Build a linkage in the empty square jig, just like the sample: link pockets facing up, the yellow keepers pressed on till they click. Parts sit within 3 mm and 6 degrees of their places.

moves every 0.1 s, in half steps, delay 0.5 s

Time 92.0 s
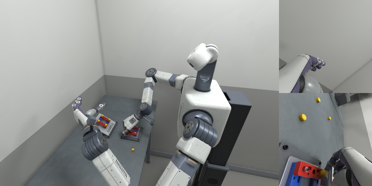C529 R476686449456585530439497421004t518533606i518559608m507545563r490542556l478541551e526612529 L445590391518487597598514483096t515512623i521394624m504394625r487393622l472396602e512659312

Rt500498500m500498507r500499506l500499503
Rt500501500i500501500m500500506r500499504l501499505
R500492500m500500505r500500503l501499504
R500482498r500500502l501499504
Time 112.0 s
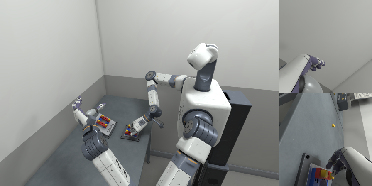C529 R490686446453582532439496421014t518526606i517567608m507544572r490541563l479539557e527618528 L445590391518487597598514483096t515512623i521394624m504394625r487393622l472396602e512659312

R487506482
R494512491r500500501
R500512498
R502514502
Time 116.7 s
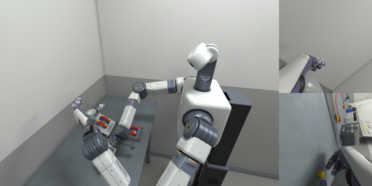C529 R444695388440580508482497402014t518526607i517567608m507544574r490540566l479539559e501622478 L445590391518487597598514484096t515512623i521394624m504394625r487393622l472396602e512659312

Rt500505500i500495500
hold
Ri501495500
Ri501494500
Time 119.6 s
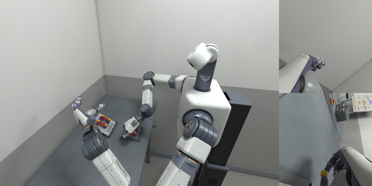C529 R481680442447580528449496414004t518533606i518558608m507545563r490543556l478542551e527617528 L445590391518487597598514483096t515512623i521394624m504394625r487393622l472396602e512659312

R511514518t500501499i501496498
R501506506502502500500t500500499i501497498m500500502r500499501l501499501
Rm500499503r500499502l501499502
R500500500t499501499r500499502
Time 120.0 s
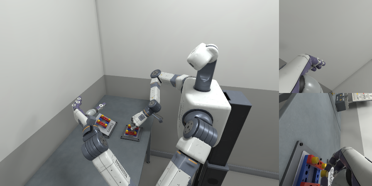C529 R492682458450580533441496420004t518533606i518558608m507545563r490543556l478542551e544618540 L446589391518487597598514483096t515512623i521394624m504394625r487393622l472396602e512659312

Rr500500502
R500502500
R500506500
R500510500
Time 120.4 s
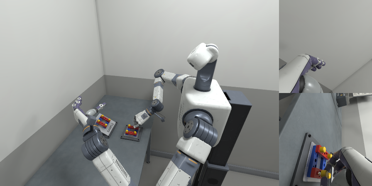C529 R494683460451580534439497421004t518532606i519559608m507545564r490542557l478541551e546618541 L445590391518487597598514484096t515512623i521394624m504394625r487393622l472396602e512659312

R500512500
R500510500
R500508500
hold
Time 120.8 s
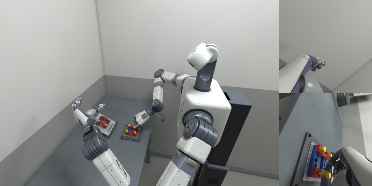C529 R494684460451580535439497421004t517532606i519559608m507544566r490542559l479541553e546619541 L445590391518487597598514483096t515512623i521394624m504394625r487393622l472396602e512659312

R500502500
hold
hold
Rt500501500i500498500
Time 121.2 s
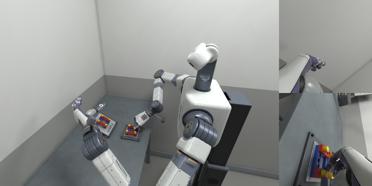C529 R494686460451580535439497421004t517532606i519559608m507544566r490542559l479541553e546620541 L445590391518487597598514483096t515512623i521394624m504394625r487393622l472396602e512659312

Rt499500500i500499500
Rt500498500i500502500
Rt500495500i500504499
Rt500493499i499508499m500500502r500499502l500499502
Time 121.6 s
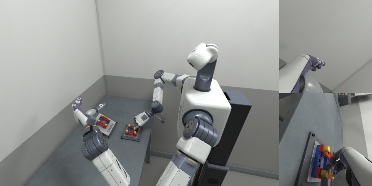C529 R494686460451580535439497421004t517532606i519559608m507544566r490542559l479541553e546620540 L445590391518487597598514483096t515512623i521394624m504394625r487393622l472396602e512659312

Rt500496500m500499505r500498503l500499504
Rt500499500i499504500m500500506r500498504l500499504
Rm500500505l500499504
R500494500m500500504r500500502
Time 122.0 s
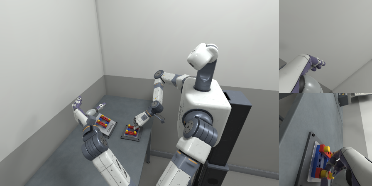C529 R494686460451580535439497421009t517529607i518562608m507544566r490542559l479541553e546620541 L445590391518487597598514483096t515512623i521394624m504394625r487393622l472396602e512659312

R500482498r500500502
R497478494r500500502
R490482488498500498500r500500502
R487492482497500496500l501500501
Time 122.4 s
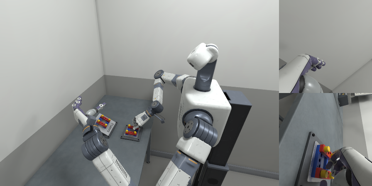C529 R494686460451580535439497421014t517526606i517567607m507544572r490540563l478539558e546620540 L445590391518487597598514483096t515512623i521394624m504394625r487393622l472396602e512659312

R487502482497500496500
R491508485
R497512492498500498500e489502494
R502514500
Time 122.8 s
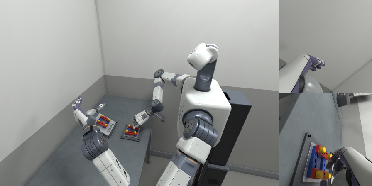C529 R493683459451581534439497421014t517526606i517567607m507543574r490540565l478539559e545618540 L445590391518487597598514483096t515512623i521394624m504394625r487393622l472396602e512659312

R502518502
R502520502
Rt504499502
Rt506498502
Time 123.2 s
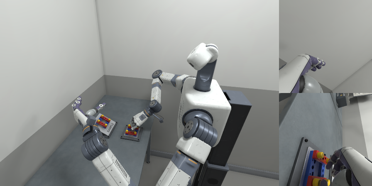C529 R491684456453582533439496421013t516527606i517567607m507543574r490540566l479539560e541619538 L445590391518487597598514483096t515512623i521394624m504394625r487393622l472396602e512659312

Rt507498503
Rt508497503
R498506502t508488504i499510500
R496494503t507484504
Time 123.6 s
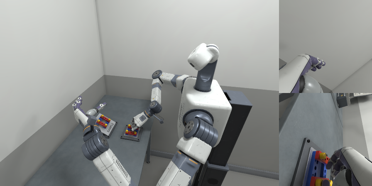C529 R492685456453582533439497421012t513528604i517567607m507543574r490540566l479539560e541620538 L446589391518487597598514483096t515512623i521394624m504394625r487393622l472396602e512659312

R494478503t506485504
R498462502500498500500t504487502
R500448502500488498500t499497499
R500442502499476496500t496504498e526436524
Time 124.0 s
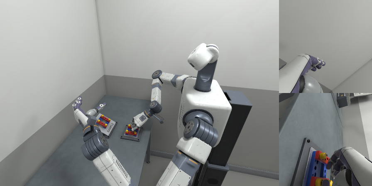C529 R492684456453582533439497421019t516524605i517573608m507543574r490540566l479539560e541619538 L446590391518487597598514484096t515512623i521394624m504394625r487393622l472396602e512659312

R501442504497468492500e537424524
R503442508496464490500t497504499e547420525 Le500500500
R508452521498464490500e559428525
R515468538500464490500e571438525
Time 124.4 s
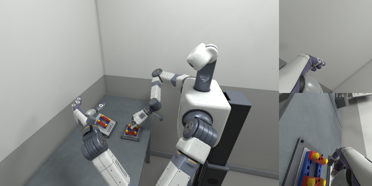C529 R491677456453583531442497419035t521511608i516577607m507543574r490540566l479539560e542614540 L445590391518487597598514483096t515512623i521394624m504394625r487393622l472396602e512659312

R520490545499466492500e570456519
R517508544499468492500e557474515
R510514533499476494500e531488505
Re512496502
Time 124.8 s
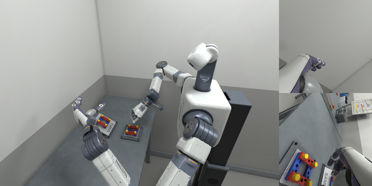C529 R492666458452586518464499407029t516516607i516577607m507543574r490540566l479539560e552598545 L445590391518487597598514483096t515512623i521394624m504394625r487393622l472396602e512659312

hold
hold
hold
hold
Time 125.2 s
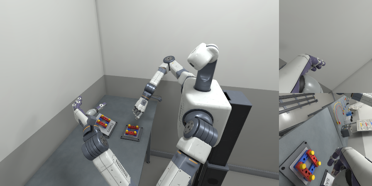C529 R495665466453588506486500401029t516517607i516577607m507543574r490540566l479539560e564592548 L446589391518487597598514483096t515512623i521394624m504394625r487393622l472396602e512659312

hold
hold
hold
hold
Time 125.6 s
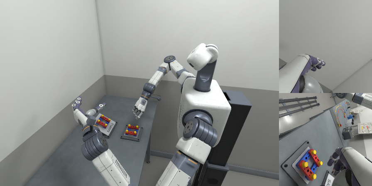C529 R495666466453588506487500401029t516517607i516577607m507543574r490540566l479539560e564592548 L445589391518487597598514483096t515512623i521394624m504394625r487393622l472396602e512659312

hold
hold
hold
hold
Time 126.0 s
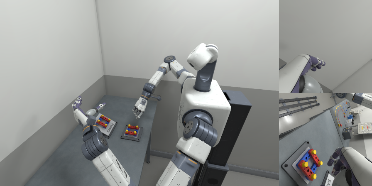C529 R495666466453588506487500401029t516517607i516577607m507543574r490540566l479539560e564592548 L445590391518487597598514483096t515512623i521394624m504394625r487393622l472396602e512659312

hold
hold
hold
hold
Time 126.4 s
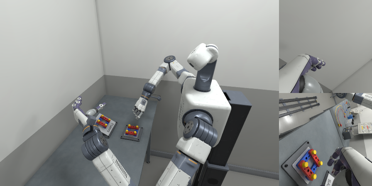C529 R495666466453588506487500401029t516517607i516577607m507543574r490540566l479539560e564592548 L445590391518487597598514483096t515512623i521394624m504394625r487393622l472396602e512659312

done
